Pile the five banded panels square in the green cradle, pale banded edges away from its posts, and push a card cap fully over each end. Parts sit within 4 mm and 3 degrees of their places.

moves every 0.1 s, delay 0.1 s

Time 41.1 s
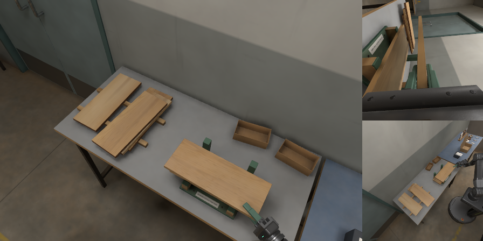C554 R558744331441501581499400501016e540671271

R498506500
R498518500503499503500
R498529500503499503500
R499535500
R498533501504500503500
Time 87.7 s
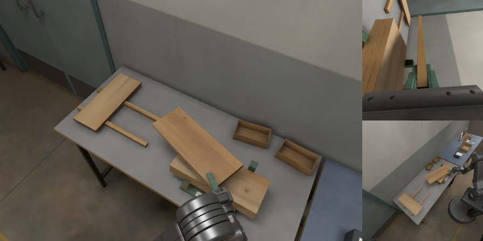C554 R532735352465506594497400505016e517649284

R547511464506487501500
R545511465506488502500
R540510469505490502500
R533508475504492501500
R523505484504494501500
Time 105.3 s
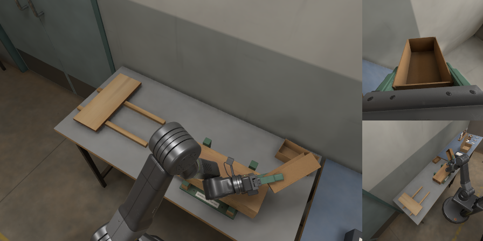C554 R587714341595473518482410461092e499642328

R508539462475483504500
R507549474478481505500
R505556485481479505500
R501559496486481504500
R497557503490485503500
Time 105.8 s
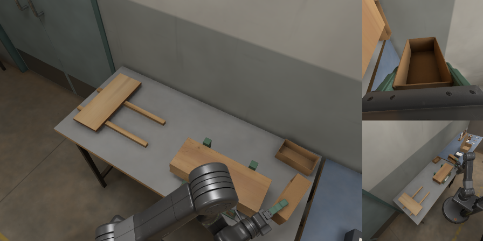C554 R591742328582495556498400495092e523656307

R493552508494490502500
R491544508
R492532506
R494520504
R497509501
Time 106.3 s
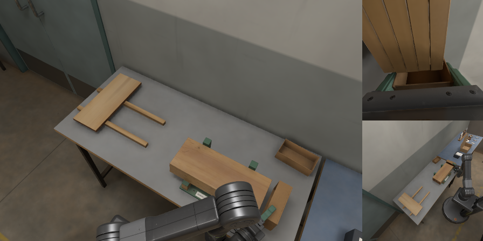C554 R587763331577500563500400500092e537673307

hold
R499498500500499499500
hold
hold
hold
hold
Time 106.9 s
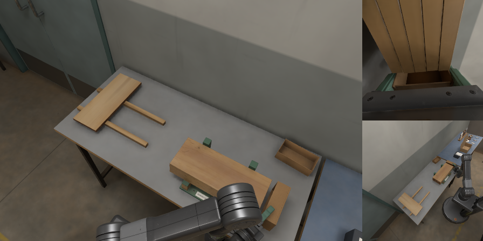C554 R587764331577500564500400500092e537674307

R499499500
R498499501
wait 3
R496499502
R493499504
R490499506
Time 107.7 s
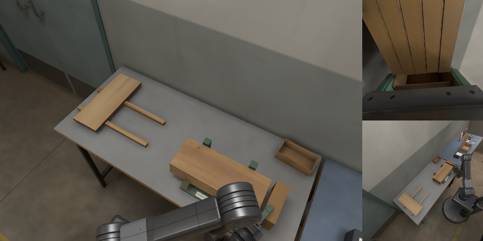C554 R586764332577500564500400500092e537674307

R488499506500501500500
R487499507
R486498509
R483499509
R482499510
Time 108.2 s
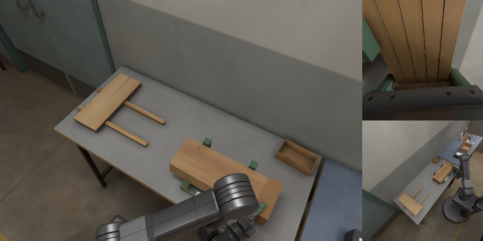C554 R579764337577500563500400500092e536674315

R483499510
R485498508
R489499505
R492499503
hold
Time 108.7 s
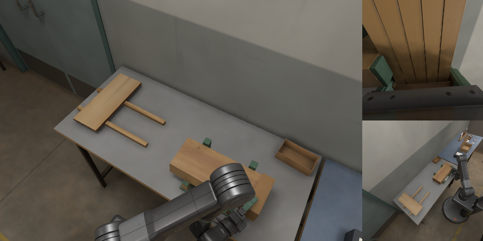C554 R573764340578500563500400500092e535674321

hold
hold
R501499498500498500500
R505499496500496500500
R505499496
R502499498
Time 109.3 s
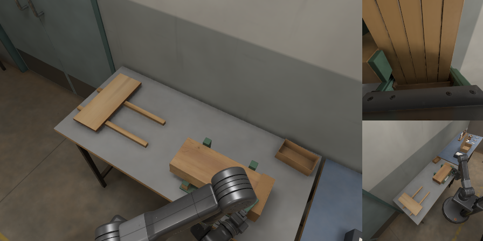C554 R574764339575500566500400500092e535674317

hold
hold
R498499501
R496499502
R494498503501500499500
R493498503
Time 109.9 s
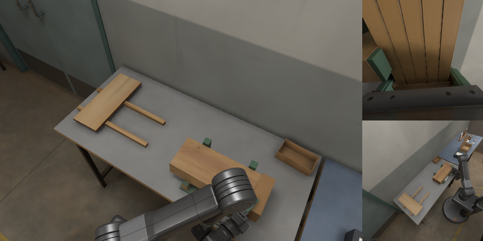C554 R574764340575500566500400500092e535674318

R494499503
R495499502
hold
hold
R498499500
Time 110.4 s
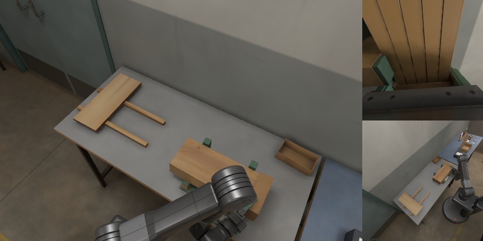C554 R572764341575500566500400500092e535675319

hold
hold
hold
R499499500
hold
hold
hold
R499499500500500500518
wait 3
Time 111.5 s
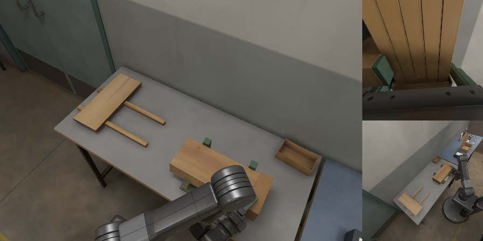C554 R572764341575500566500400500110e535675319

R497499498
R493499495
R489499489
R484499478
R480500468
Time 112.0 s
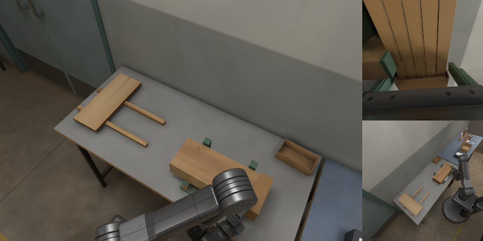C554 R568764335575500566500400500110e537675314

R475499461
R473499459
R475499462
R479499467
R484499476
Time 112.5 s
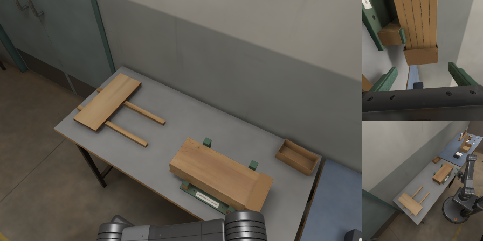C554 R556764315576500565500400500110e540679284

R490500486
R496500495
R498499499
R499499500
hold
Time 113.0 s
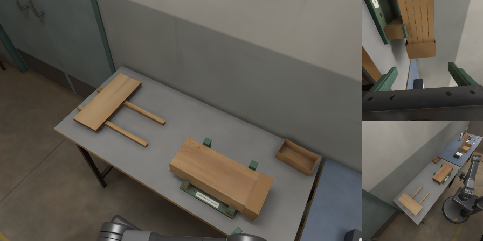C554 R553764311575500566500400500110e539679276

hold
hold
R500500501
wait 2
R499500501
B503495500
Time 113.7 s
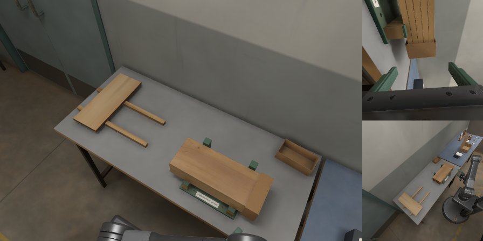C554 R553764311575500566500400500110e540679277

B510485500
B518474500
B520470500
B516476500
B508489500
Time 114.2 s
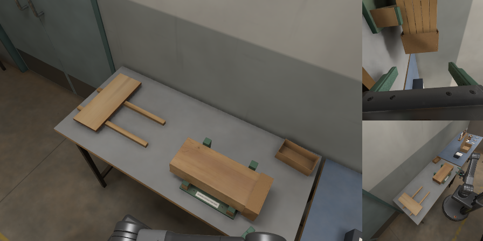C554 R568765312575500566500400500110e554679278

hold
hold
hold
hold
hold
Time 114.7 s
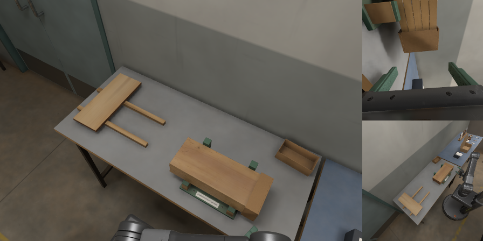C554 R568764312575500566500400500110e554679278

hold
hold
R500490502499501498500
R501479504498502497500
R503463508496504494500
R505449511495506492500
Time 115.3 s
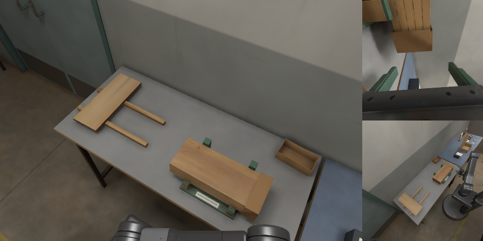C554 R569755314577498563495400503110e550670285

R506440514496508490500
R507436516498509488500
R510437519502509487500
R512439523505509486500
R516446530509509487500
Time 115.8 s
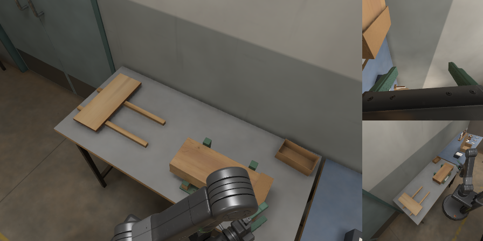C554 R574722323584481551474404506110e523643309

R520453536513509489500
R524466542517510492500
R527477547520511495500
R529488549524511498500
R530495548527512500500
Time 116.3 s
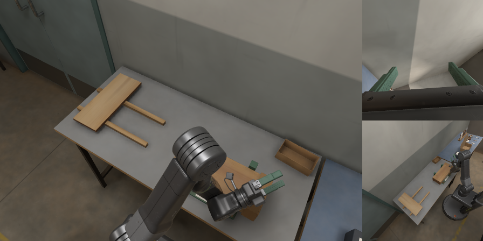C554 R588705347587457523461410480110e510641332

R528501544531513502500
R526504541534513503500
R524509537535513504500
R523516535535512506500
R523526535533511507500
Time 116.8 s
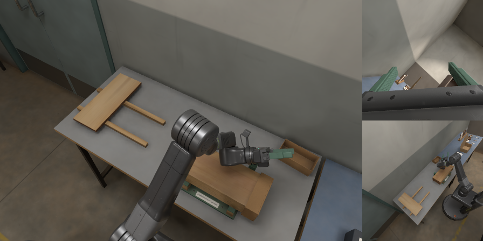C554 R602708368590461479456430443110e509650348

R523536536531509507500
R523544536529508507500
R522548535527507508500
R521550534525506507500
R521551533523505506500
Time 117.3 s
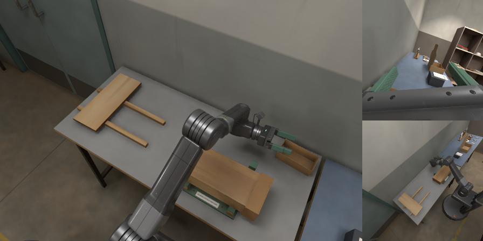C554 R615734390586496449451466419110e518673366

R520554532522504506500
R519554531521504506500
R518552529520503505500
R516548526519503504500
R512536519514502503500
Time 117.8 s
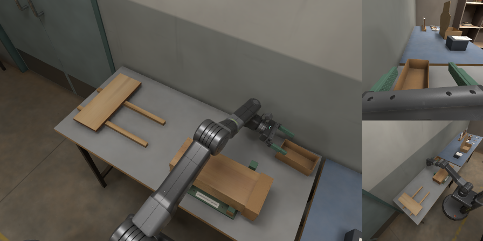C554 R625760406582523447447491416110e526694373

R508523512509501502500
R504510505
hold
hold
hold
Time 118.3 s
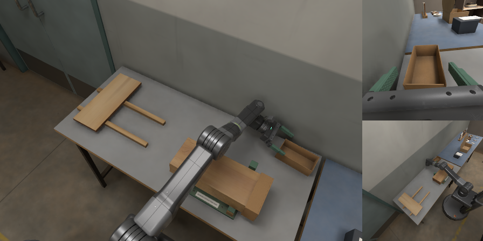C554 R628769411580531448446500416110e530706375

hold
R499499499501500500500
R500502498
R503507496
R506514493
R509520491
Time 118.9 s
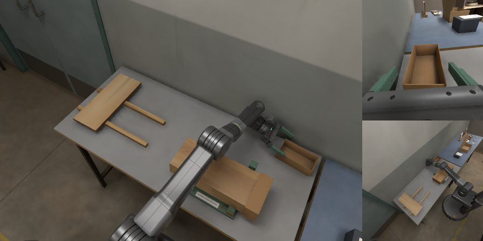C554 R629772410580531449446500416110e531708375

R509519492
R506513495500499500500
R502506497
hold
hold
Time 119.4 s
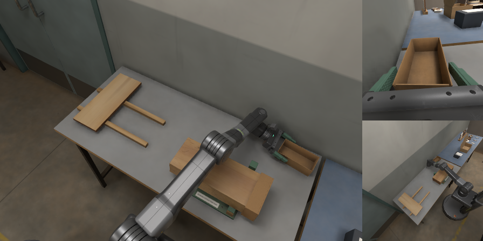C554 R633780407580531449446500416110e533713374

R499499500500500500497
hold
hold
hold
hold
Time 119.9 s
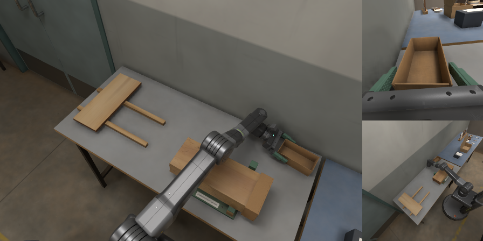C554 R633780407580531449446500416107e533713374

R499498499500500500497
hold
R499499499500500500497
hold
R499499500500500500497
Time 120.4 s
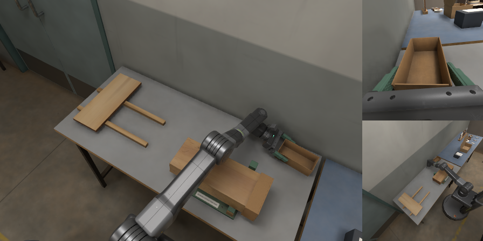C554 R633780407580531449446500416101e533713374

hold
R499499500500500499497
hold
R499499499500500500497
hold
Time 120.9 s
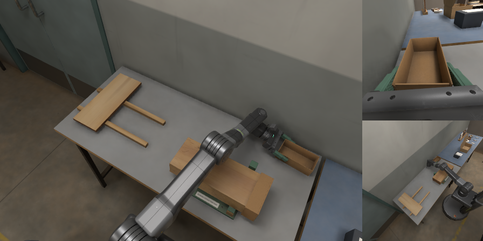C554 R633780407580531449446500416096e533713374

hold
R499499500500500500497
hold
hold
R499499499500500500497
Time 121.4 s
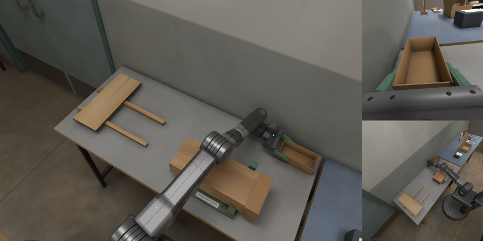C554 R633780407580531449446500416092e533714374

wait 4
R498498498
hold
hold
hold
R499493500
R499485500
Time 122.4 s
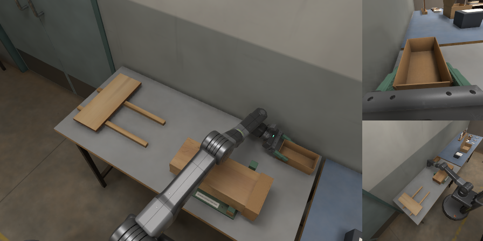C554 R632779407580531449446500416092e533712374

R499472499
R499461499
R499453499
R499449499
R499446500
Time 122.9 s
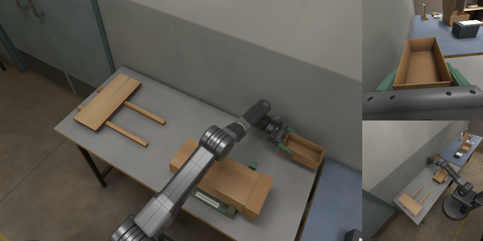C554 R632758407580531449446500416092e531698371

R499446500
R499451499
R499457499500500499500
R499468499
R499479500
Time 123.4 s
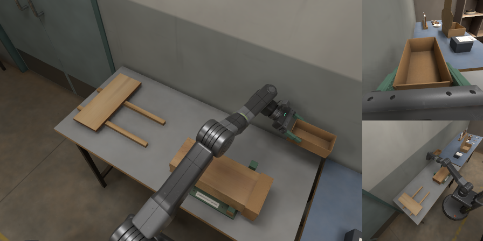C554 R632734406580531449446500416092e528686367

R499489500
hold
hold
hold
B497502500
B487506500
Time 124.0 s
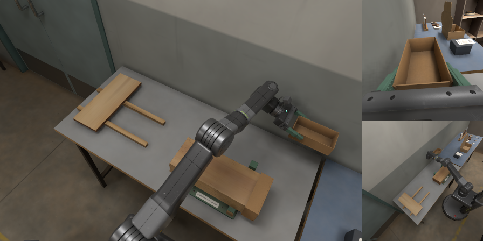C554 R632732407580531449446500416092e527685367

B474511500
R496496497 B461516500
B452520500
B446522500
B445522501
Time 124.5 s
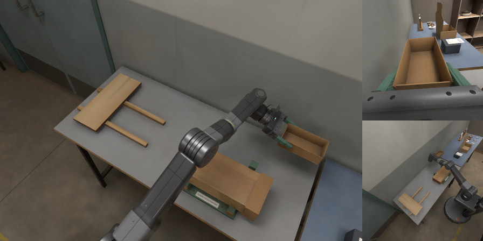C554 R613732392580531449446500416092e508684353

B448521501
B455519500
B464515500
B477510500
B490504500
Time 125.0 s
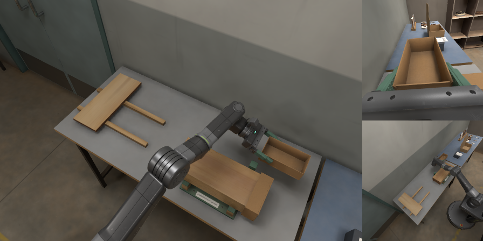C554 R593732378580531449446500416092e489685339

hold
hold
hold
hold
hold
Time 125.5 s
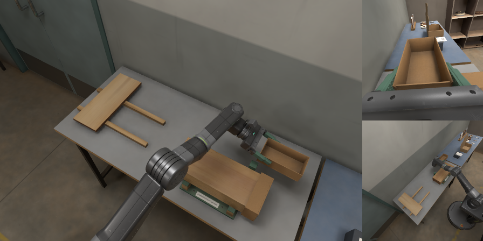C554 R594732378580531449446500416092e489685339

hold
hold
R497492498495499500500
R494483496488497501500
R490472494479495502500
R486464493471494503500
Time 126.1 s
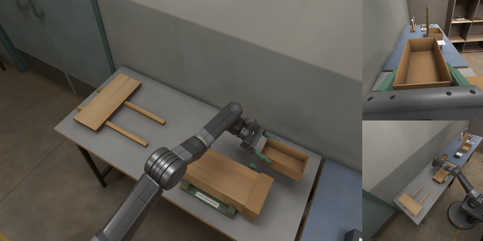C554 R592727377581526448449489415092e486681338

R482460494465494504500
R478461494463494504500
R475465495463494505500
R471469496463495505500
R469474497463496505500
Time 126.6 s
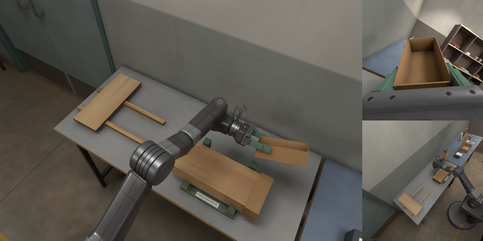C554 R583710374586501449461438432092e478670337

R467478499463496505500
R465482500462496504500
R463486500462496503500
R462490502463497502500
R462494503463497501500
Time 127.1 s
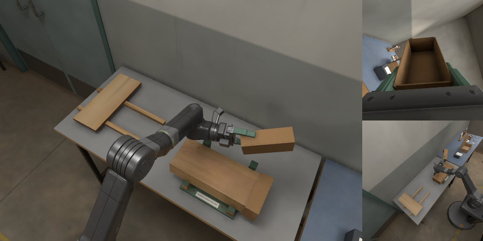C554 R563698374591475468472404495092e463655332

R461498505462497500500
R459501505462496499500
R459504506463496498500
R459508507464496497500
R458510508463496495500
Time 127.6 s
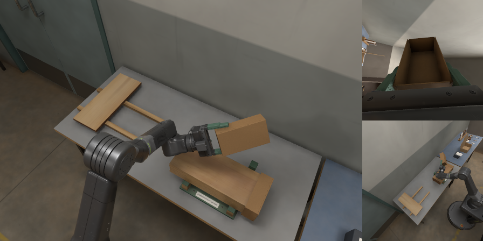C554 R541699378592461499468424557092e452648330

R457511508463495493500
R456513508464494491500
R456515508465493489500
R457517509466493488500
R457520509466493486500
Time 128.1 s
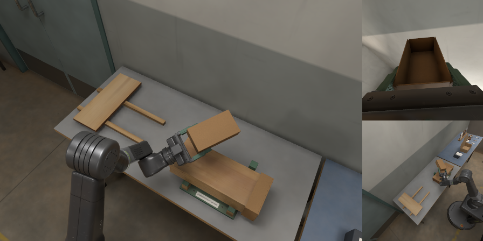C554 R517707383583459538452484586092e443645329

R458524510467492484500
R460528510468492483500
R461531511469491481500
R463535511470491480500
R466539511471490478500
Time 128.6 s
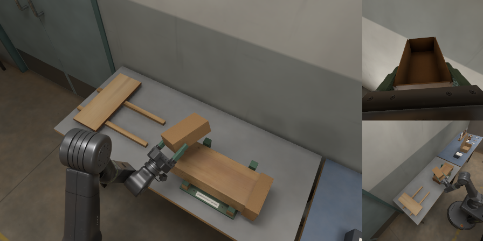C554 R495722389563471572446551567092e439649336

R469543512472489477500
R473547512474489475500
R477550511476489474500
R484552510478489473500
R491550508481489474500
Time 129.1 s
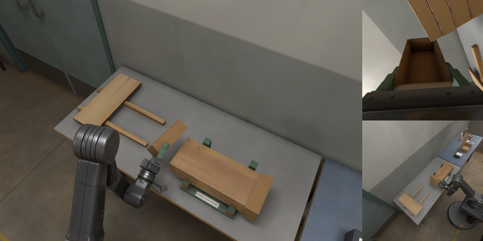C554 R479748395536490593473594521092e444664349

R503541502486491479500
R514528494491493485500
R518514490496496492500
R516504490
R508499494
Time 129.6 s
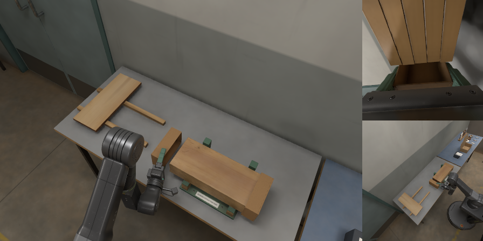C554 R482764395522500597500600500092e458674352

hold
hold
hold
hold
R501499500
hold
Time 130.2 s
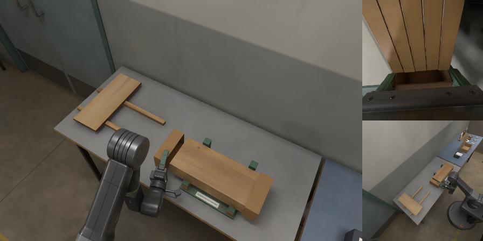C554 R485764394522500597500600500092e460674350

R501499499
hold
hold
hold
R503498498
R506498496501500500500
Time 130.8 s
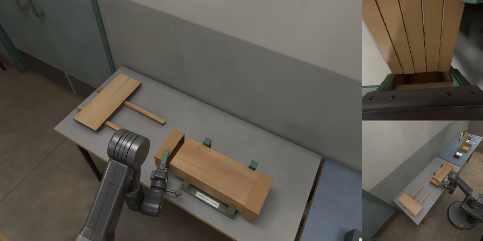C554 R485764394522500597500600500092e461674350

R509498493
R510499492
R511499492
R512499491
R515499489
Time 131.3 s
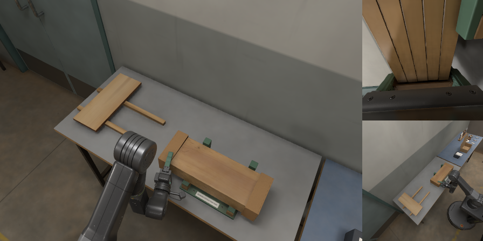C554 R491764390522500597500600500092e468674346

R517499488
R516499489
R513499491
R509499494
R505499496
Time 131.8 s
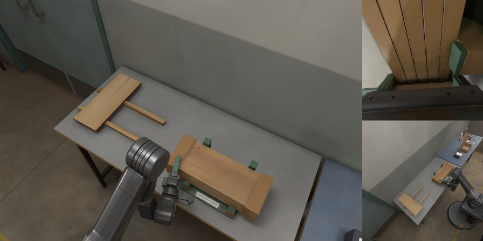C554 R499764385522500597500600500092e477674341

R502499498
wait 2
R501499498
R502499498
R503499497
hold
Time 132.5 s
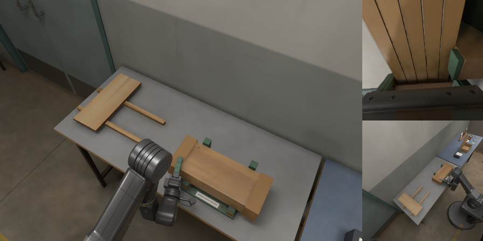C554 R500764385522500598499600500092e478674340

hold
hold
R500499499
hold
hold
hold
R500499499
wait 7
R499499499500500500518
hold
hold
hold
